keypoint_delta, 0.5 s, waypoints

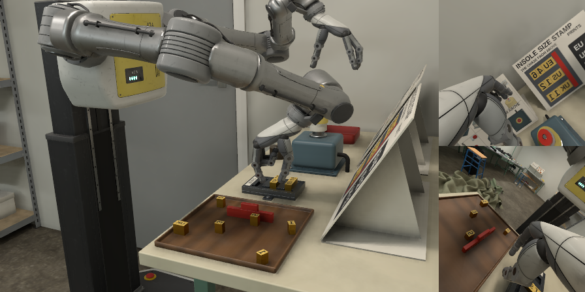R 110 360 966, 1 100 1, -98 1 21, 15, tips 15 29 134, 16 73 136, 7 47 76, -11 44 70. L 322 131 1255, 0 100 0, -88 0 47, 104, tips 9 10 133, 25 -112 135, 6 -113 135, -11 -113 131. Base. Camera 435, -1 28 96, 100 4 0

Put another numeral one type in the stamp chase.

R472500349493500513502499482t500501500i500499500m500500504r500500500 L500500500499500500499499500 B501500500
